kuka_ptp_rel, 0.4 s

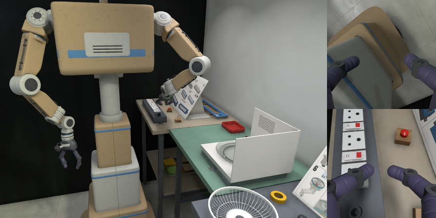R joints -43 37 -32 112 42 -19 118, 219 -359 964, 75 -12 -65, -16 -99 0, 16, tips 0 -18 143, 0 15 143. L joints -30 18 -41 73 -2 -46 -77, -56 225 757, -18 -2 -98, 53 84 -11, 58, tips 0 38 146, 0 -37 147. Torso joints 754. Base. Camera -1195 49 1454, 91 -26 -34, -27 -96 1

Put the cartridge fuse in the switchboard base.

R: PTP_REL {A1 -8.34, A2 0.88, A3 3.55, A4 -5.45, A5 3.30, A6 7.16, A7 9.94}
R: GRIP(25.5)
R: SET_thumb({thumb_x 0.0, thumb_y -7.2, thumb_z 3.2})
R: SET_index({index_x 0.0, index_y 11.0, index_z 5.0})
L: GRIP(58.8)
